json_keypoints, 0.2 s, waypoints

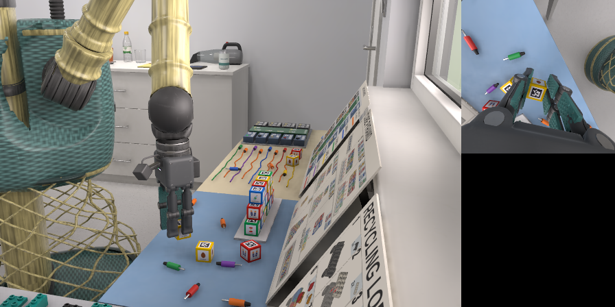R 261 -750 763, 0 -1 -100, -15 99 -1, 29. Base. Camera 111 -1584 1168, 29 91 -29, 95 -30 0
{"arm": {"points": [260.8, -748.9, 883.5, 264.5, -774.5, 763.7, 257.0, -726.1, 763.2]}, "base": [0.0, 0.0, 0.000]}

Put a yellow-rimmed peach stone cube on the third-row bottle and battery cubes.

{"arm": {"points": [286.6, -728.6, 910.6, 292.2, -749.4, 790.8, 280.2, -710.1, 790.5]}, "base": [0.0, 0.1, 0.000]}
